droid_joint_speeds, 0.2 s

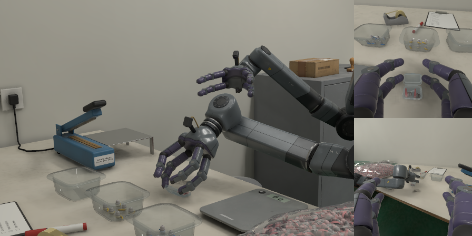R joints 4 12 6 128 86 -80 46, 579 -62 238, 28 95 -12, 96 -29 -2, 151, tips 22 -87 176, 22 87 176, -22 87 176, -22 -87 176. L joints 21 29 -37 101 -19 -94 172, 703 346 52, 51 63 -58, 78 -63 0, 43, tips 22 31 176, 22 -31 176, -22 -32 176, -22 32 176. Torso joints 541. Camera 495 1529 469, 15 -97 -20, -99 -15 -3

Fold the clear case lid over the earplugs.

[0.01, 0.00, 0.00, 0.01, 0.00, 0.00, 0.01, 0.00, 0.000, 0.000, 0.000, 0.000, 0.000, 0.000, 0.000, 0.000, 0.000, 0.000, 0.000, 0.000, -0.29, -0.26, 0.15, -0.09, -0.82, 0.25, -0.04, 0.71, 0.000, 0.000, 0.000, 0.000, 0.000, 0.000, 0.000, 0.000, 0.000, 0.000, 0.000, 0.000, -0.005]
